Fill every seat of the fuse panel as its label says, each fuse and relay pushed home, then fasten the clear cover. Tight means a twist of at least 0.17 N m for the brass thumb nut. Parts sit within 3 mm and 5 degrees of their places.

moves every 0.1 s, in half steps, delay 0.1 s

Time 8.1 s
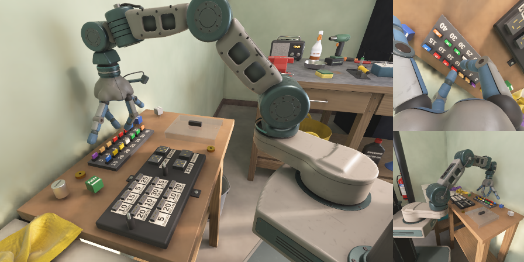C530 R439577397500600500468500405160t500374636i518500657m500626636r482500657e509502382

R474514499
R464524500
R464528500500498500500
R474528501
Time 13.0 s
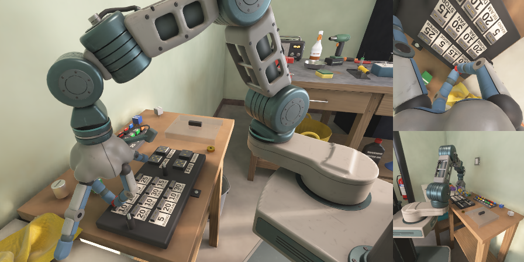C530 R454586327499600500467500406160t500374636i508500653m500626636r490500654e516493353

hold
R500516502
R500506502
R500496502
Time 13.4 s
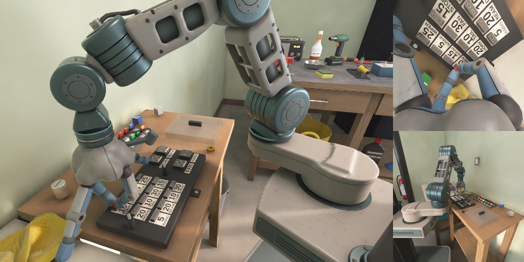C530 R454587327499600500467500406160t500374636i508500653m500626636r491500653e516493353

R500496502
hold
hold
Ri508500500r492500500
hold
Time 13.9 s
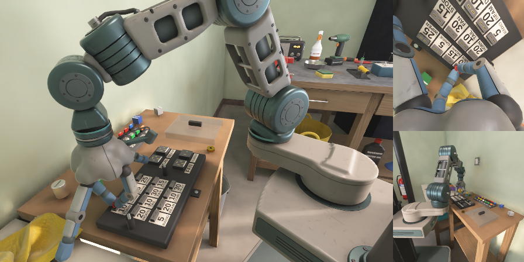C530 R454587327500600500467500405160t500374636i509500654m500626636r490500654e516493353

Ri508500500r492500500
R500498502i510500502r492500501
R500498500i504500503r497500502
Ri501500503r500500503
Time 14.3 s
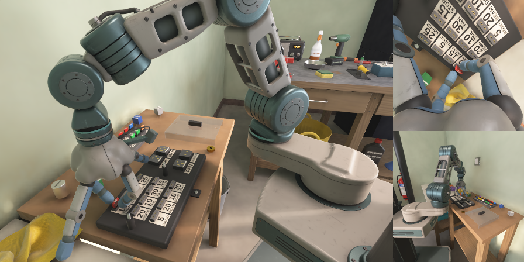C530 R454586328500600500467500406160t500374636i518500654m500626636r482500654e516493353

hold
hold
Ri499500501
hold
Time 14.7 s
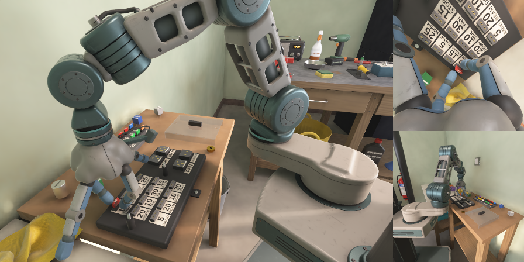C530 R454586328500600500467500406160t500374636i519500657m500626636r482500657e516493353

hold
R500488500
R500476502
R497460523
R492452547
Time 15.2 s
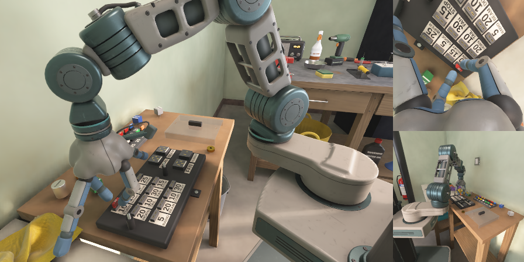C530 R454583328500600500467500405160t500374636i518500658m500626636r482500657e517492353

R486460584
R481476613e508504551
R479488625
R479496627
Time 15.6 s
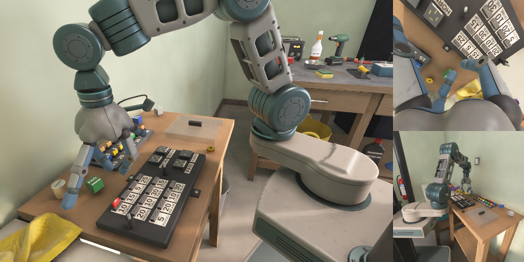C530 R451576347500600500467500405160t500374636i518500658m500626636r482500657e519492361

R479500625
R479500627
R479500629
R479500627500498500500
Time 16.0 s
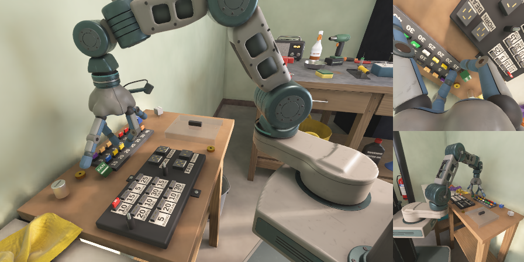C530 R446575374500600500468500405160t500374636i518500658m500626636r482500657e517494371

R477500628
R477502628
R479504625
R480510619
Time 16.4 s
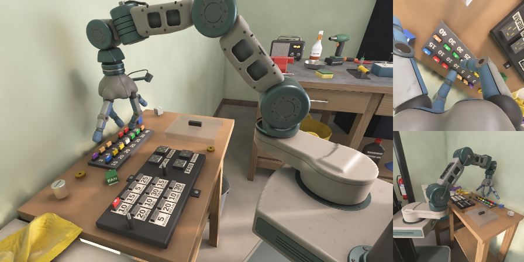C530 R442576400500600499468500405160t500374636i518500658m500626636r482500657e512500382

R482522599
R486532570
R492530535
R497520510
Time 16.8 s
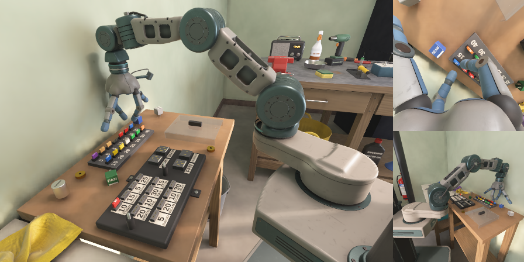C530 R439580419501600499468500405160t500374636i518500658m500626636r482500657e505509392

R500510500
hold
hold
hold
R500508498
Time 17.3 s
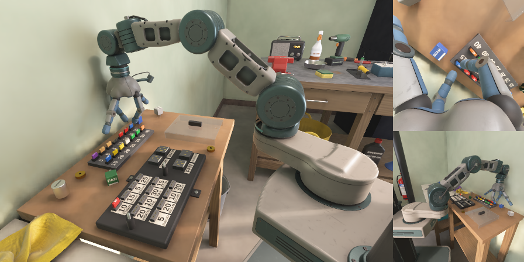C530 R438582420500600500468500405160t500374636i518500658m500626636r482500657e505510392

R500516500
R500522500500502500500
R500520500
R500516500
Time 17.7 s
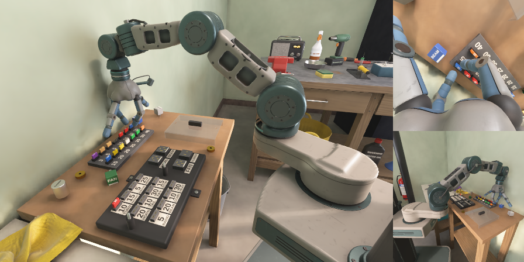C530 R438586419500600500468500405160t500374636i518500658m500626636r482500657e504510392

R500510500
hold
R502502500
hold
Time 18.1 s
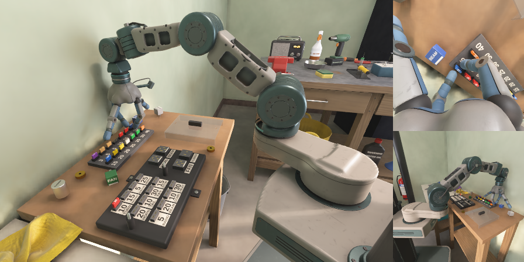C530 R438588419500600500468500405160t500374636i518500658m500626636r482500657e504511392

hold
hold
Ri483500492r516500493
Ri482500491r518500491
Ri482500490r518500490
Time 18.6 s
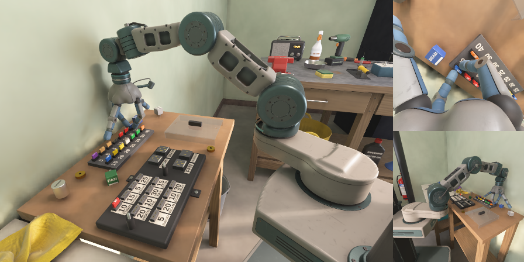C530 R439588419500600500468500405160t500374636i511500655m500626636r488500655e504511392

Ri483500489r517500489
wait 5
R500488500
R500474496
R505456475
